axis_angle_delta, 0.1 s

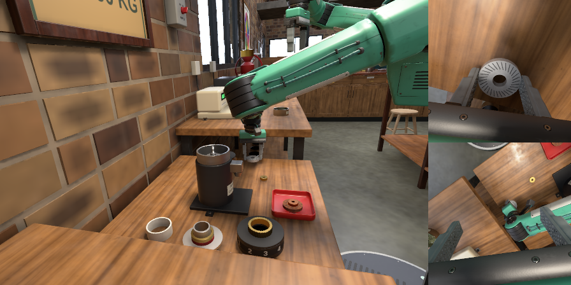R 424 18 467, 0 0 -100, 0 100 0, 110. L 586 52 32, 0 -1 -100, 85 52 0, 56. Camera 119 901 429, 59 -74 -32, -79 -61 -6

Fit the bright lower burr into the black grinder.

right position: 0.0 0.0 0.0; rotation: 0.03 -1.00 -0.02 0.1
left position: -0.2 1.3 3.2; rotation: -0.27 0.96 -0.06 0.1; gripper: 4.6
